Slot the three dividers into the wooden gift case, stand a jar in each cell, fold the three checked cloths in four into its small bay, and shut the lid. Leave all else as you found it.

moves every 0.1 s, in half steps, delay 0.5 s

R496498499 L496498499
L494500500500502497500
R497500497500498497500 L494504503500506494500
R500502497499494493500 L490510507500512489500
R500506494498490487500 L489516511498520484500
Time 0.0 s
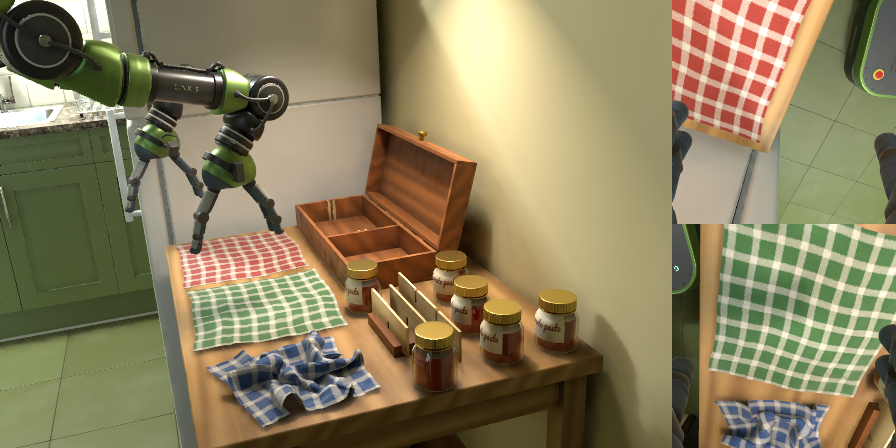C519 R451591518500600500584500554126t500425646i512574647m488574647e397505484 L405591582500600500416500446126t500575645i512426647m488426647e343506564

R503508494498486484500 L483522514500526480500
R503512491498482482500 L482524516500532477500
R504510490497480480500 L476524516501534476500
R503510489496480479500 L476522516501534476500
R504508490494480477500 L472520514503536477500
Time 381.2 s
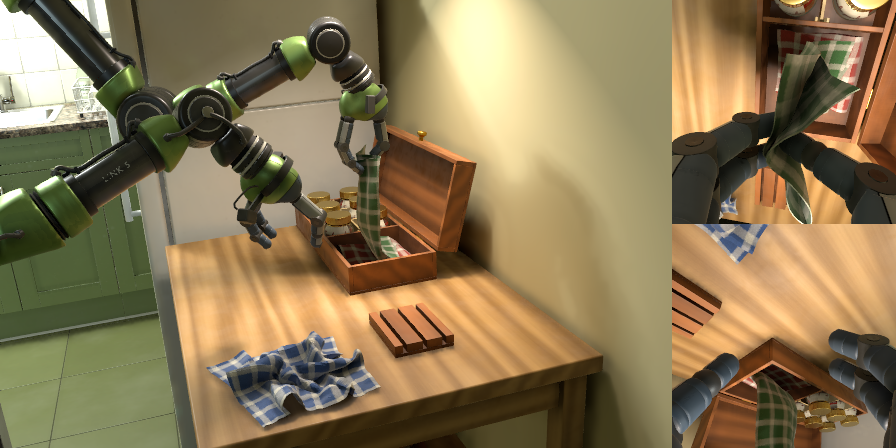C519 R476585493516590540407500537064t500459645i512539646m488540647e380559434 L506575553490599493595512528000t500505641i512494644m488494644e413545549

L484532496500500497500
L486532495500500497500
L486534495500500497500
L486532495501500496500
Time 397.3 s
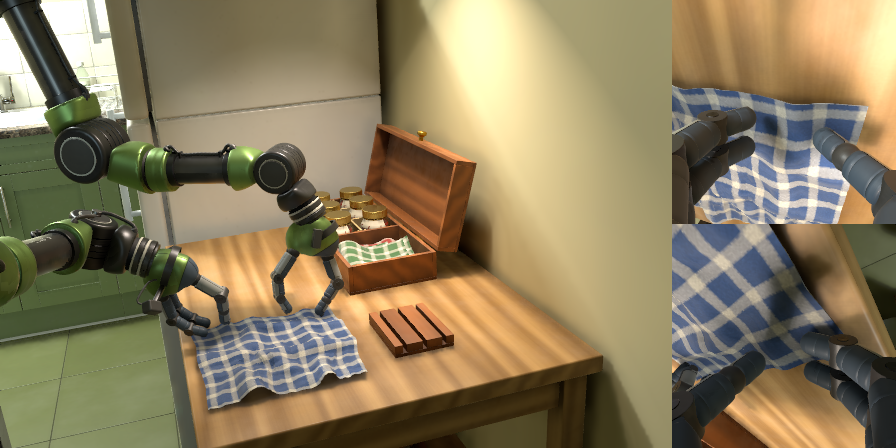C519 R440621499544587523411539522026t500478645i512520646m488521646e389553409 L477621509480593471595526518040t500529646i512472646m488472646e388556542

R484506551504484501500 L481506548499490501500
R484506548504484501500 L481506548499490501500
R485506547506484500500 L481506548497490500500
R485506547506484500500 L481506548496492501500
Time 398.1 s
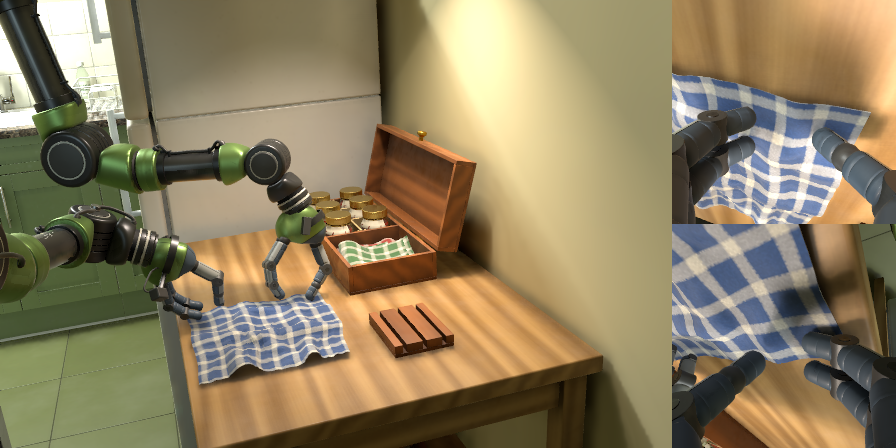C519 R434621515538586534408538508026t500478645i512521646m488521646e391556415 L473621524485592465593525526040t500529645i512472646m488472646e379558546

R489506540504488501500 L483506540497494500500
R488506538504488501500 L485506538497494500500t500504501
R488506536503488500500 L485506536497494500500
R489506534503488500500 L485506536499494501500
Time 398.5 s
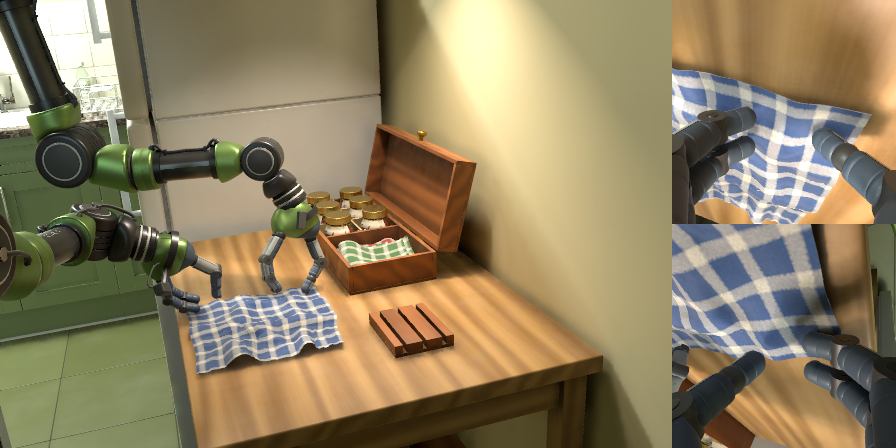C519 R432621522535585539407538501026t500478645i512521646m488521646e392557418 L470621531487592462592526530040t500529645i512472646m488472646e376559548

R490506533503490500500 L488506533499494501500
R490506530503490500500 L488506530499494501500
R492506528503492500500 L488506527499494501500
R492506526503492500500 L488506524
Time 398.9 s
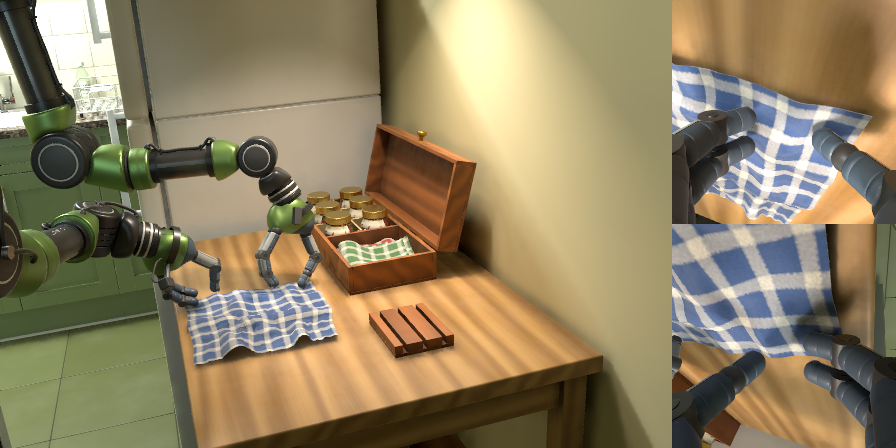C519 R430620529532585543407537495027t500478645i512522646m488521646e392557421 L469621537489591460591525533040t500529645i512472646m488472646e373559548

R495506520 L489506520499496501500
R496506513i500512503 L492506514
hold
hold
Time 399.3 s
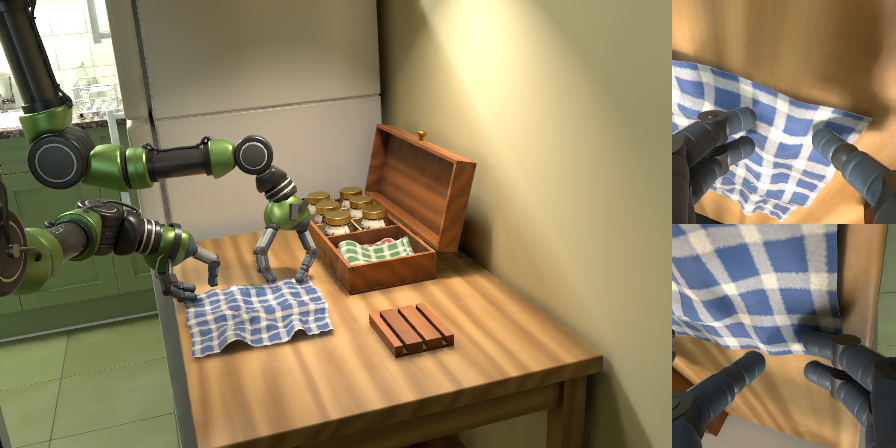C519 R429620534529584546408537490027t500478645i512522646m488521646e392558424 L467621542491591459590525535040t500529645i512472646m488472646e371559549

Ri500511504
hold
Lt500504502
R500504503 L496504501
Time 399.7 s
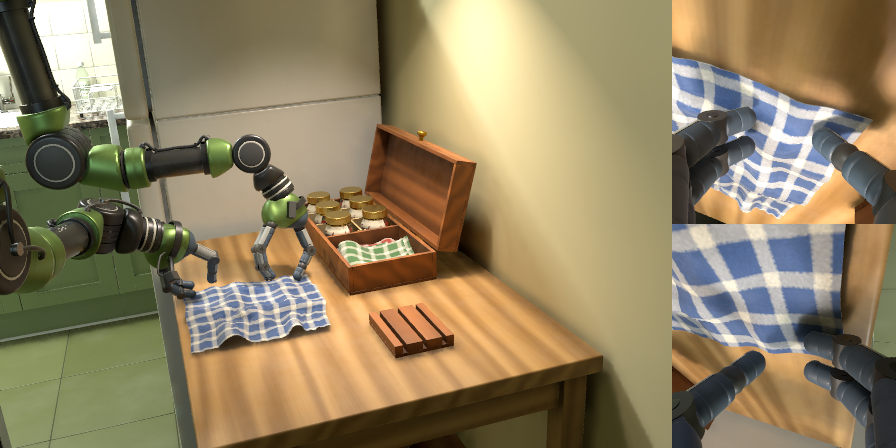C519 R428620538527584548408537487027t500478645i512522646m488521646e392558426 L466621545492590458589525537040t500529645i512472646m488472646e370559549

R500502503i500511503 L496502501
R500494503 L496496501t500505501
R501488499t500499500i500511502m500501500 L496492501
R503482489497500500500 L493486501501500501500
R505478477492500500500t500498500i500507500 L490480499504500499500t500502500
R509474462487502502500i500498498m500501500 L483476495507502496500t500497499
R514474449483502500500t500498500i500493497m500502500 L476474490511502494500
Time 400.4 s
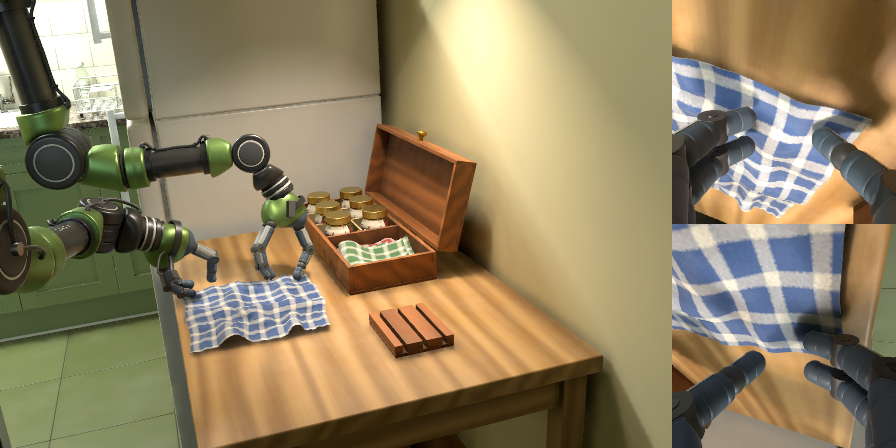C519 R427620538527584548408537487027t500478645i512522648m488521646e392558426 L466621545492590458589525537040t500529646i512472646m488472646e370559549

R519476440482502502500i500493498 L470476488514504491500t500497499
R523482436480500500500t500498500m500502500 L467476488517504491500
R528488435480500500500 L464480488520504488500
R529494433482500499500t500498500i500500499m500502500 L462482485521504487500t500499500
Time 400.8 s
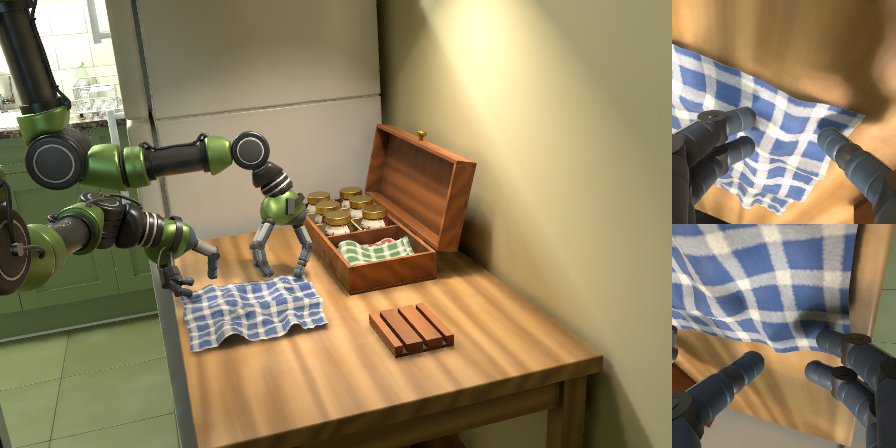C519 R428618537527584547408536487033t500477645i512532650m488522647e392558424 L465620546492591459589525538044t500533647i512472646m488472646e369560549

R530496432482500499500i500501500 L457490484524506484500
R530498432482500499500t500498500i500502500m500502500 L453494482525508483500
R530498432482500499500 L449498481527508481500
R530498432482500499500t500498500i500502500m500502500 L449498481527508478500
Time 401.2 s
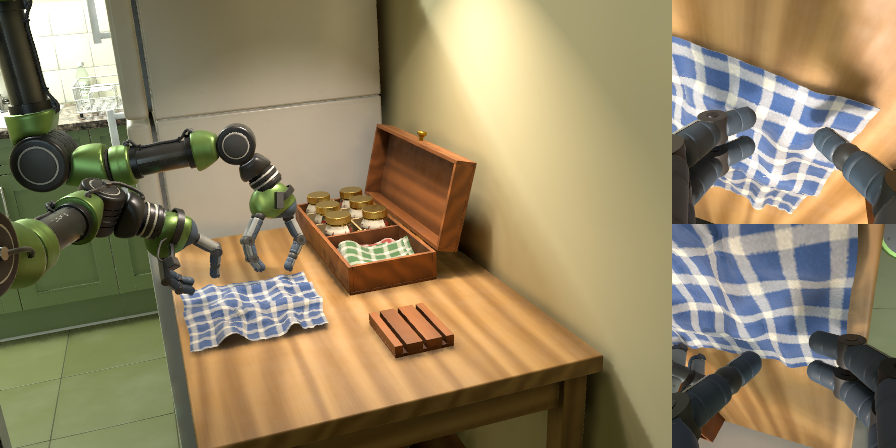C519 R431614528526589538407534484033t500475645i512526647m488524647e391557419 L461616545495594466591519538041t500530646i512472646m488472646e362560548

R532498433482500499500 L449500481527508478500
R530498435483500500500 L452502481525508480500
R529500439484500499500 L453504482524508481500
R525504443484500499500 L456506482521506484500
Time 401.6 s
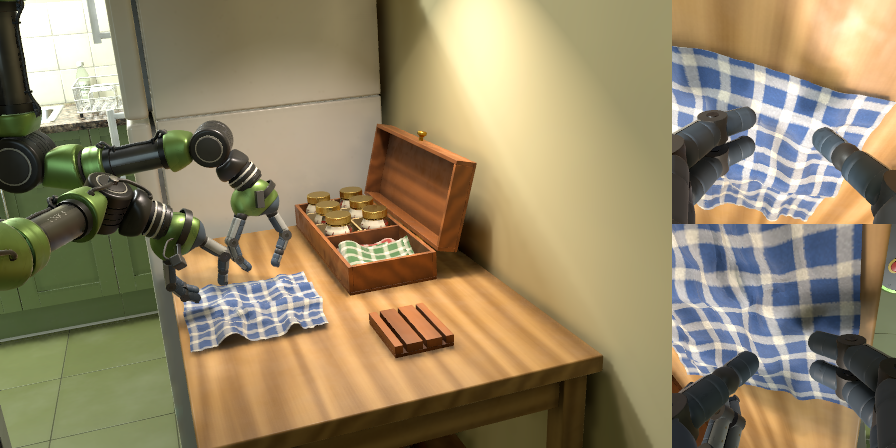C519 R436613517526592528408532480036t500473645i512526647m488526647e387555414 L455614542502598478593506537040t500529646i512472646m488472646e351559548

R519510455487500499500 L459512485517504486500
R515514464490500499500 L462514485511502489500
R512516470492500500500 L463516486510500490500
R510518473 L464516488508500491500
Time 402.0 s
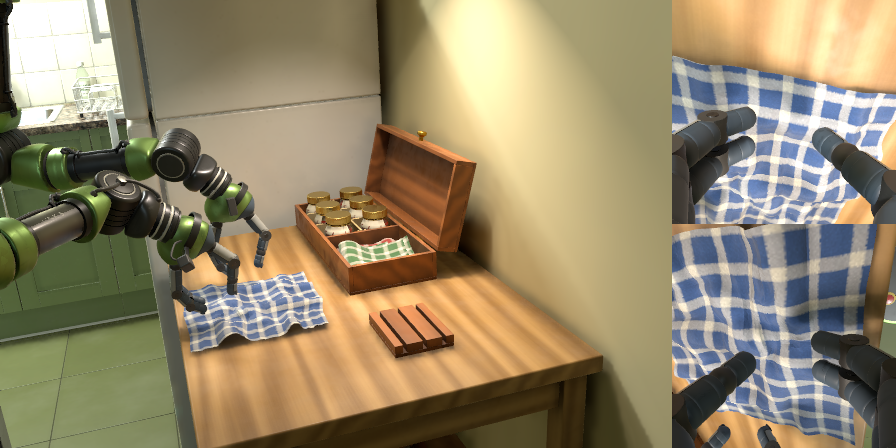C519 R441613505526595519408530477039t500471645i512527647m488527647e382554410 L447614540513599493594490532040t500529646i512472646m488472646e338557551

R508514477494500500500 L473514490507498493500
R505512483 L480510495506500494500
L490504496
L494502497
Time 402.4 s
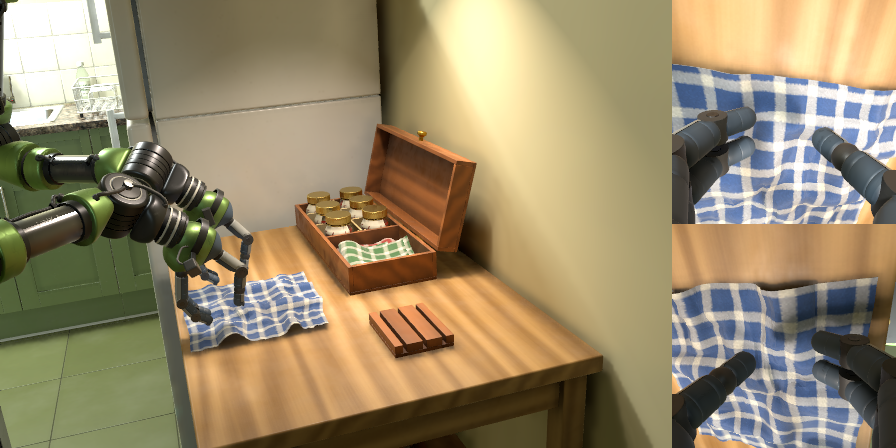C519 R445614497526596512408529474040t500471645i512528647m488528647e378552409 L441615537521598503594479528040t500529646i512472646m488472646e331554558

hold
hold
hold
hold
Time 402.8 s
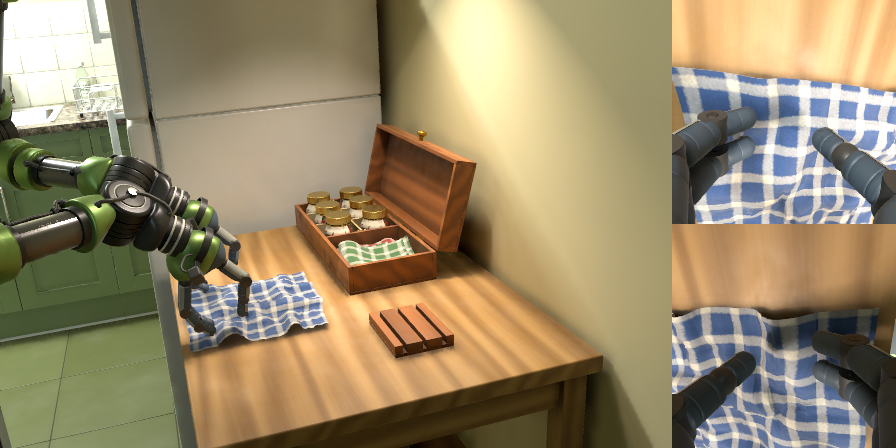C519 R447617493526596508408528473040t500471645i512528647m488528647e375552409 L436617536526596507592473527040t500529646i512472646m488472646e329553563

hold
hold
L500500500
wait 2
R499504501 L497506500
R499510504 L494510503
R497518509 L490516504
R497520509 L487518507
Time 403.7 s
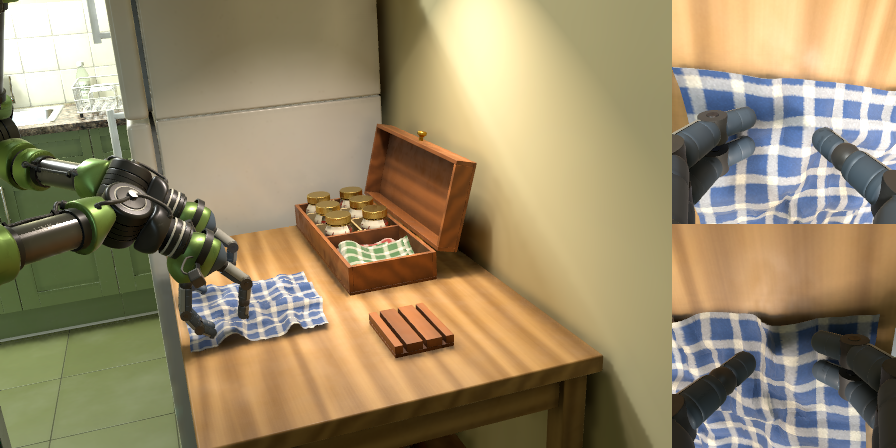C519 R447617492526596508408528473040t500471645i512528647m488528647e375552409 L435618535526596508592473527040t500529646i512472646m488472646e329552564

R497518509 L489516506
R497514506 L493514504
R497510503
R497508500 L497506500
R494506497 L493504499
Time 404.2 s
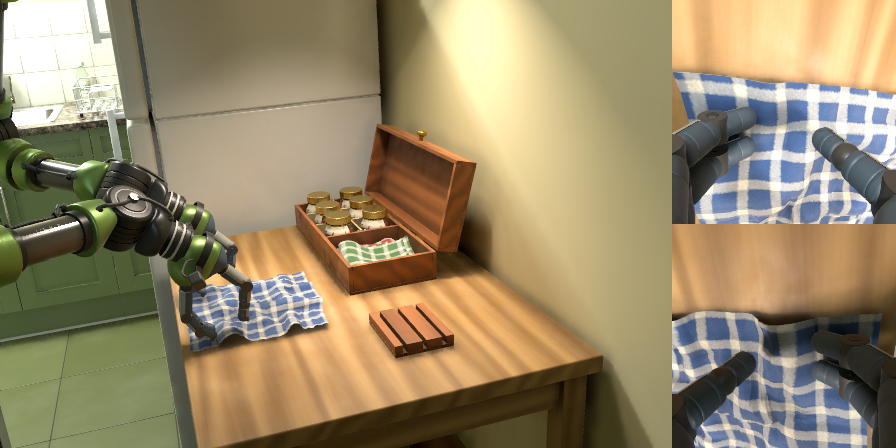C519 R447619493526596508408528473040t500471645i512528647m488528647e376552410 L435619536526596508592473527040t500529646i512472646m488472646e328552564

R489506494 L487504496
R482504493 L480504495i500499501
R474504489i500503501m500503501 L476504493i500498501m500498501
R470504488i500504501 L470502493i500497501m500497501
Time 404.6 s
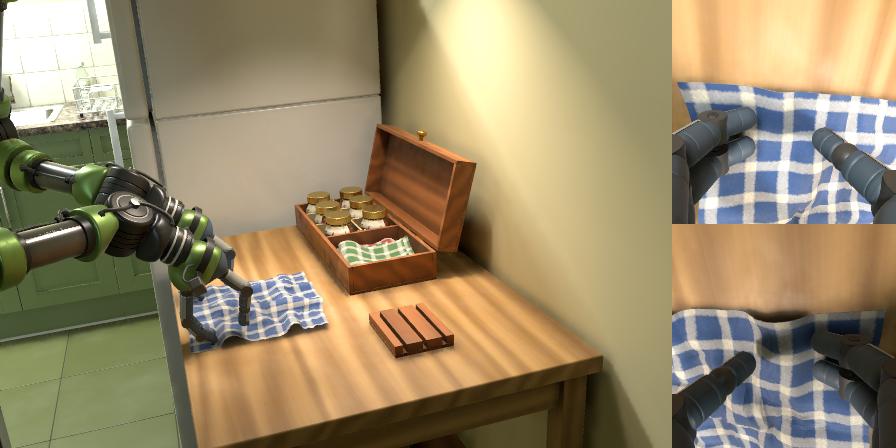C519 R446621494526596508408528473039t500471645i512527646m488527647e377553410 L433622537526596508592473527040t500529646i512472646m488472646e328552564

R467504488i500505501m500504501 L469502492i500496501m500496501
R467504488 L469502492i500495502
R467504488i500506501m500505501 L469504492m500495502
R472504489i500507501m500506501 L473504493i500494502
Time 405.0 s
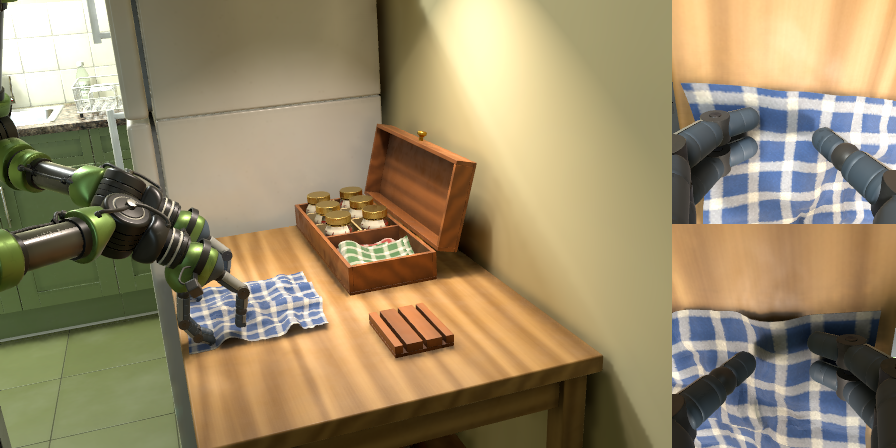C519 R444622494526596508408528473037t500471645i512525646m488525646e377552408 L431622536526596508592473527037t500529646i512475646m488474646e327551567

R477504489i500507502 L476504496i500494501m500495501
R486504492i500507502m500506501 L483504497
R491504494i500507502 Li500493501m500494501
Rm500506502 Lm500494501
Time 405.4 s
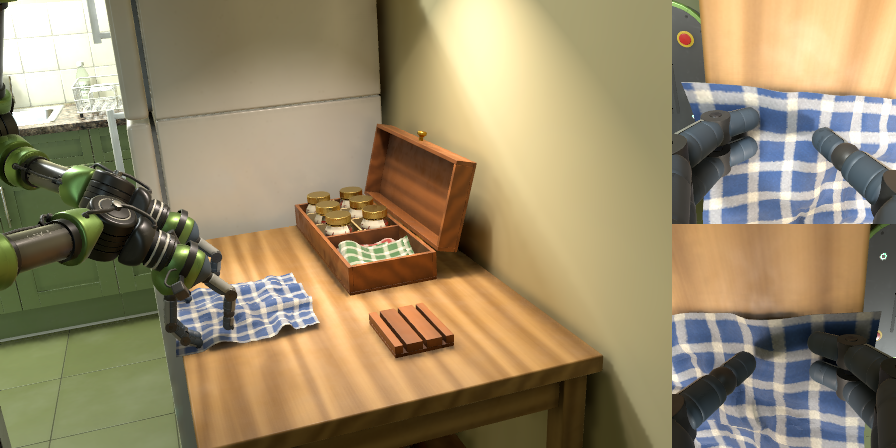C519 R440622492526596508408528473037t500471645i512525646m488525646e379551405 L427622535526596508592473527038t500529646i512474646m488474646e326550570

Ri500507502 Li500493501
Ri500507502 Lm500494501
Ri500507502
R497504497 L499502501
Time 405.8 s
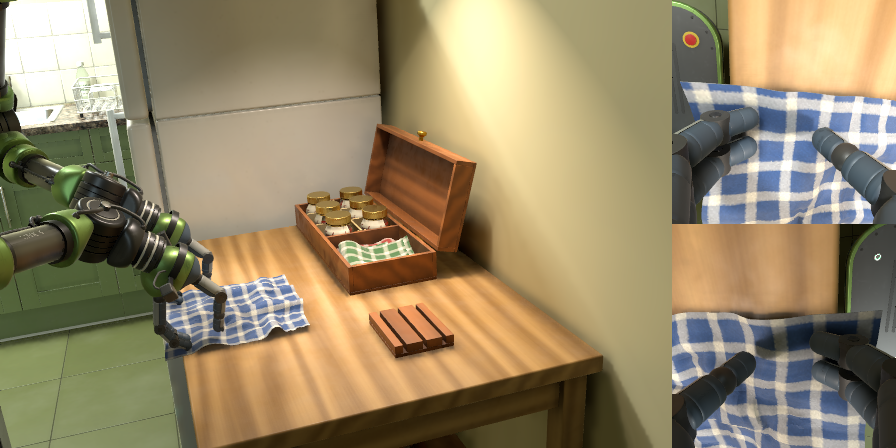C519 R436622491526596508408528473039t500471645i512526646m488527646e381550402 L424622534526596508592473527038t500529646i512474646m488473646e326549574

R496500496m500505501 L497498500i500494501
R491496494499500499500t500498500i500509501m500507501 L493494499500500497500t500502500i500492501m500493501
R489490494500500494500i500509501 L487490496501500496500
R482488493501500490500t500497500i500510500m500508500 L480488495504500490500t500504500i500492501m500493501
R474488492504500484500i500507500m500503500 L473488493505498486500i500497500m500499500
R470490490505500480500t500496500i500501499m500501499 L470488493505500480500t500504500i500500499m500500499
R470490490508500477500i500497499m500498499 L469490492505500477500i500503499m500502499
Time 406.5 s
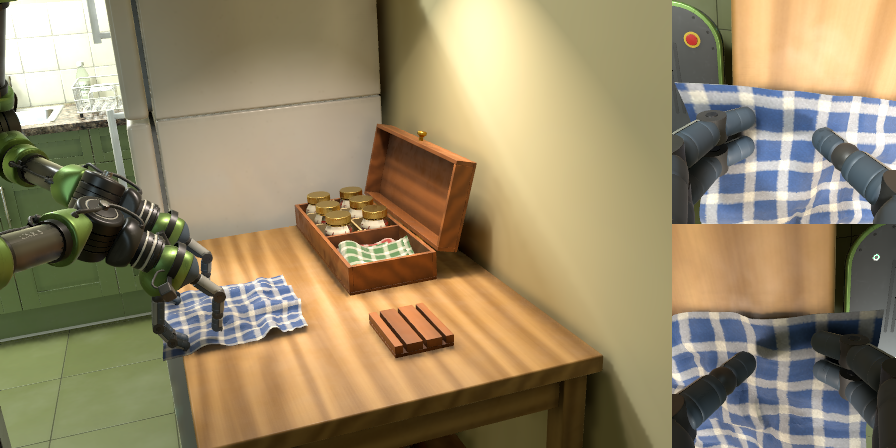C519 R436621491526596508408527473040t500471645i512528647m488528647e381550402 L423621534526596508592473527041t500529646i512471646m488471647e326549574

R470492490507500476500t500495500i500498499m500500499 L469492492507500476500t500504500i500500499m500499499
R470490490507500476500 L470492490507500476500
R469492492507500476500t500496500i500502500m500503500 L470490490507500476500t500504500i500497500m500496500
R469492492508500477500t500497500m500503500 L469490492507500476500
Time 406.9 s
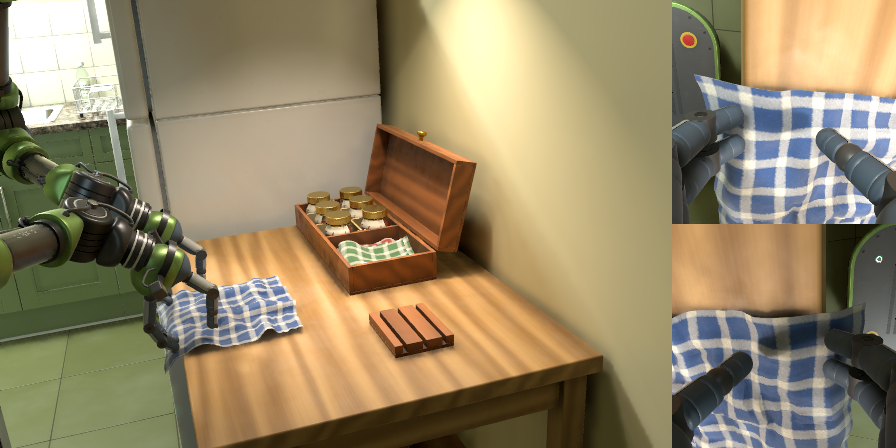C519 R433620490530595509409532473051t500468645i512538648m488536648e385549399 L421620533530595509591469527051t500532646i512463648m488464648e327548579

R470494493507500479500t500496500i500503500m500504500 L470494493507500479500t500504500i500497500m500496500
R473500493505500483500 L472500492507500482500
R477508495504500487500t500497500i500503500m500503500 L477508492504500487500t500503500i500497500m500497500
R482518493 L482518493503500491500
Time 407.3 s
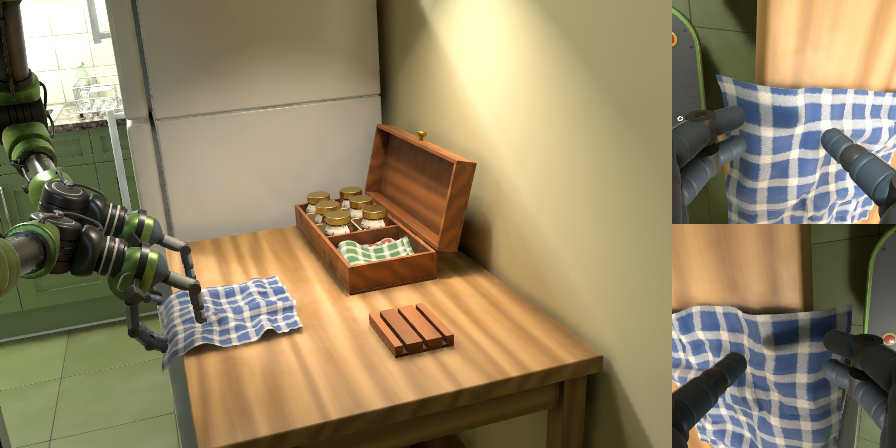C519 R429618488543590512414544475055t500464645i512536647m488535647e398548396 L416618532542590513586456525054t500536646i512464646m488465646e337546591

R486524495i500502500m500502500 L484524496t500502500i500498500m500498500
R487526496t500499500 L489526497
R493528499t500497500i500503500m500503500 L493526499t500503500i500497500m500497500
R500532500 L500532500
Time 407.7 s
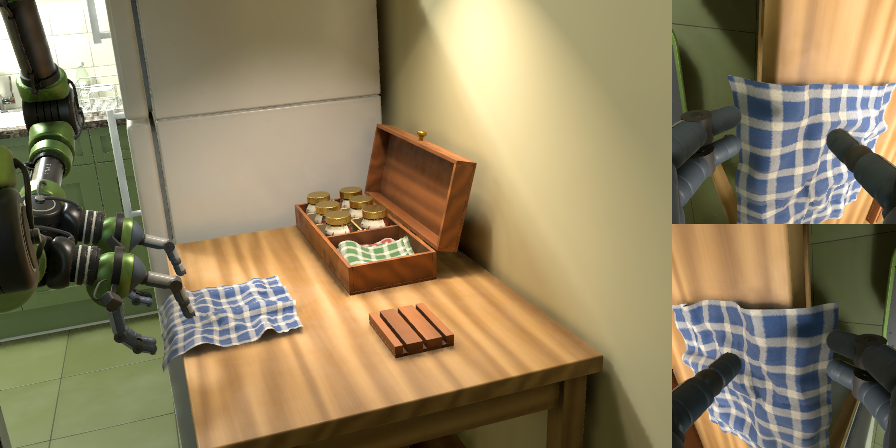C519 R424617487553583516420556477062t500460645i512538647m488539647e410548400 L411617531554583516580444523062t500540646i512462646m488461647e352546596

R507538501i500503500m500503500 L507538501i500497500
R513540504 L514540503
R521534507 L521534507m500499500
R530524510 L530524510
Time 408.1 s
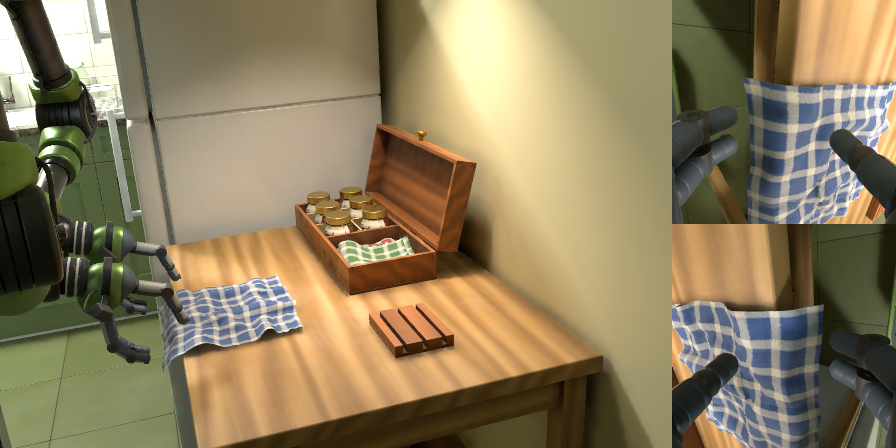C519 R422620486556581517422559477065t500458645i512540647m488541646e414549404 L409620530557581516577441523066t500542646i512460646m488459647e359548594

R537512511i500499500m500499500 L536514512i500501500m500501500
R540504511 L538504512
R531498508t500503500i500497500m500497500 L531498508t500497500i500503500m500502500
R518494504t500514498i500490499m500490499 L518494504t500486498i500510499m500510499
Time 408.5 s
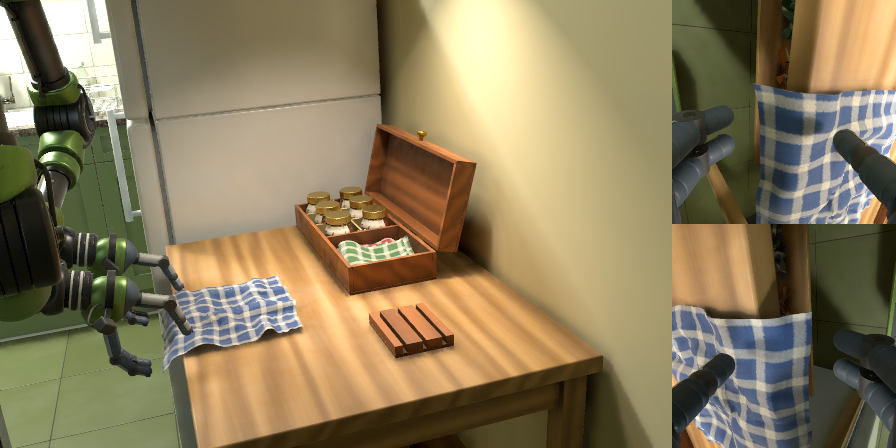C519 R422626487556581517422559477070t500456645i512543647m488543647e412550406 L410626530557581517578441523070t500544646i512457646m488457647e357549592

R503492500t500505500i500495500m500495500 L504492501t500495500i500505500m500505500
R494492497t500505500i500495500m500495500 L496492499t500496500i500504500m500504500
R491490497t500512498i500489499m500489499 L490490499t500489498i500510499m500510499
R489490497t500521495i500483497m500483497 L489490497t500480495i500517497m500516497
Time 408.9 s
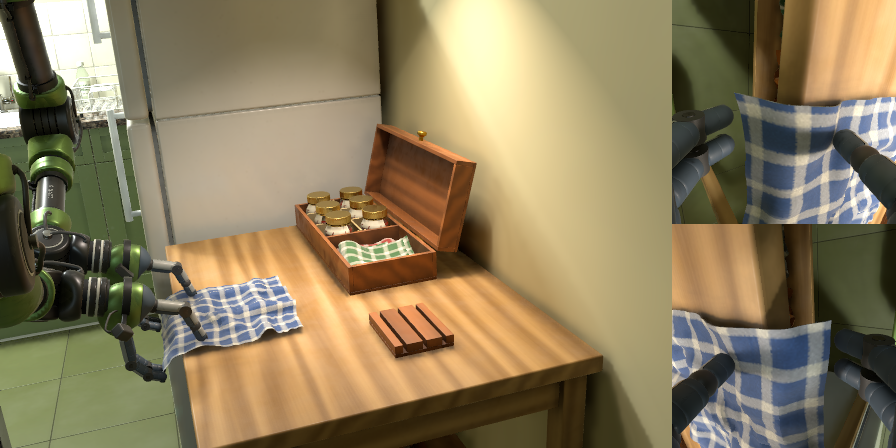C519 R428629488556581517422558477070t500456645i512543647m488543646e405551404 L415629532556581517578441523070t500544646i512457646m488457647e349549589

R489490497t500529490i500476494m500476494 L489488497t500478494i500518497m500518497
R489490497t500520494i500482496m500482496 L490488496t500479493i500519496m500519496
R491490497t500507499i500491499m500491499 L491490497t500513504i500492502m500492502
Rt500481508i500513505m500513505 Li500487503m500487503
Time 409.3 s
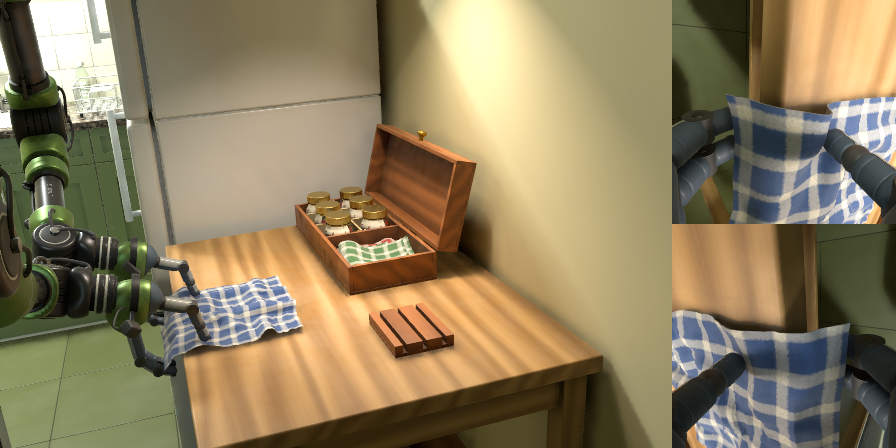C519 R430628489556581517422558477057t500463645i512537646m488537646e403551403 L417628532556581517578441523057t500537645i512463646m488463646e346549589

Rt500475508i500519505m500519505
Ri500517503
L499500499
hold
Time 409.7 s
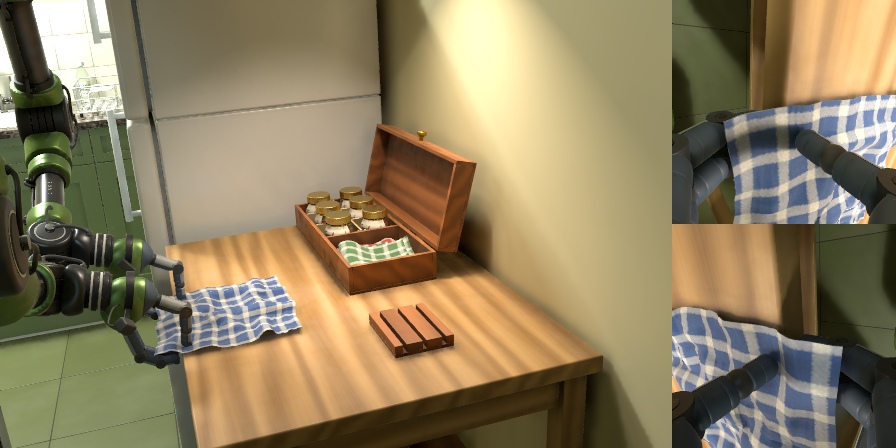C519 R428627488556581517422558477007t500490638i512515642m488515642e405550403 L416626532557581516578441523015t500514639i512482643m488481643e349549590

hold
hold
R503502500t500501500m500499500 L497494500
R506502500t500506498i500496499m500495499 L494490500t500494499i500504500m500504500
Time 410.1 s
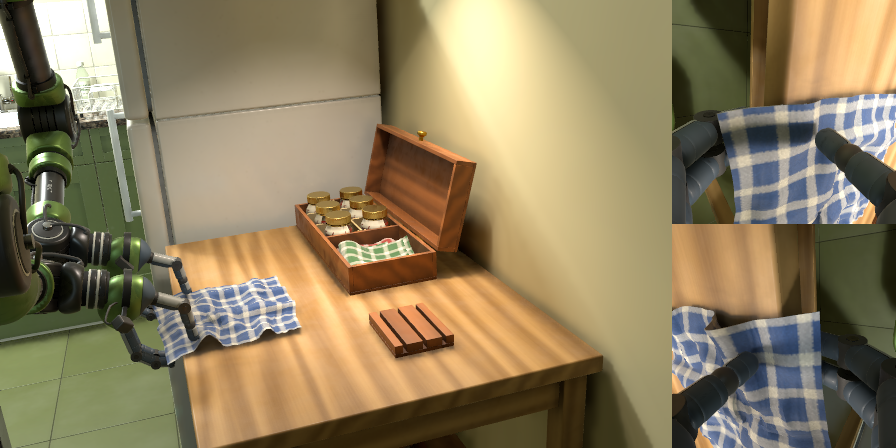C519 R428626488556581517422558477041t500470645i512528646m488528646e406550403 L415626532557581517578441523045t500532645i512470646m488469646e349548591

R508502500t500504500i500497500m500497500 L494486500t500497500i500502500m500503500
R510500501t500505500i500496500m500495500 L496486499t500496500i500504500m500504500
R507496501t500503501i500496501m500496501 L499488499t500496500i500504500m500504500
R503492500t500504500i500496500m500495500 L500490500t500496500m500504500
R497490500t500505500i500496500m500495500 L503490500t500496500i500504500m500504500
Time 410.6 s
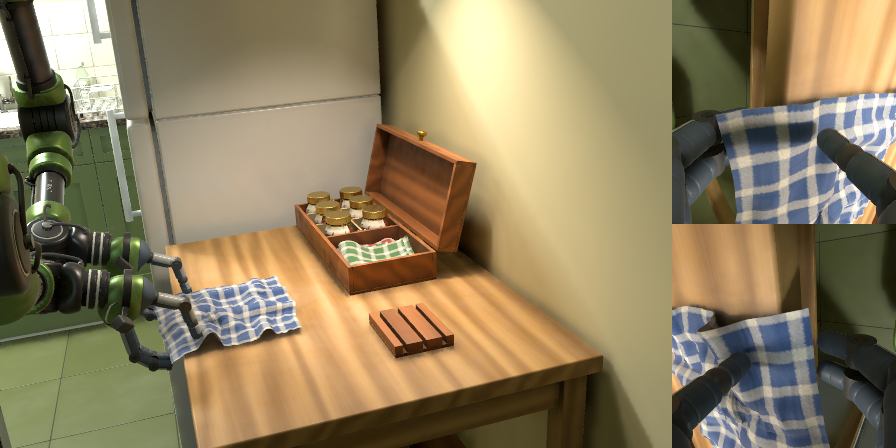C519 R428626488556581517422558477046t500468646i512532646m488531647e406550403 L415625532557581517578441523046t500532645i512469646m488469646e350549591

R496488499i500495500 L503490500t500496500i500504500m500504500
L503492500i500504500m500504500
Rt500511497i500491498m500491498 Lt500496499
R499498499t500521491i500484494m500483494 Lt500487496i500509498m500510498
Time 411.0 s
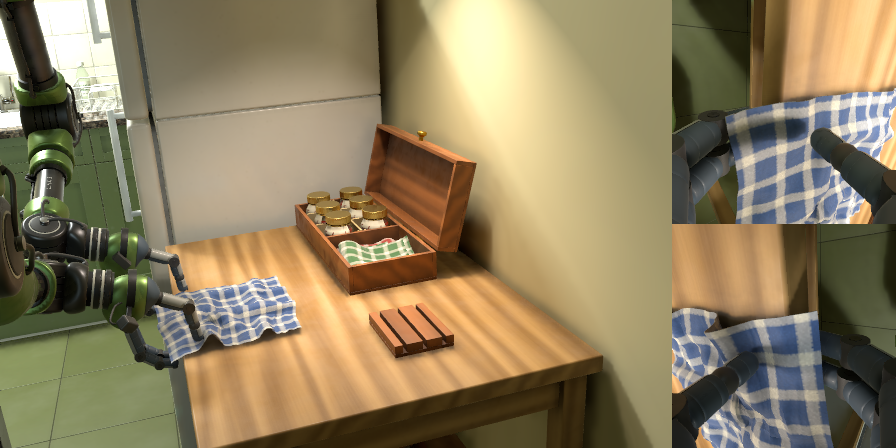C519 R429626488556581517422558477036t500474645i512527647m488525647e404550402 L414623532556581517578441523036t500527645i512474646m488474646e350548592

Rt500520491i500485494m500483494 Lt500498500i500502500m500502500
Rt500491503i500505502m500506502 Lt500491498i500508498m500508498
Ri500510504m500510503 Lt500507502i500497501m500496501
Ri500511505m500512504 Lt500506502
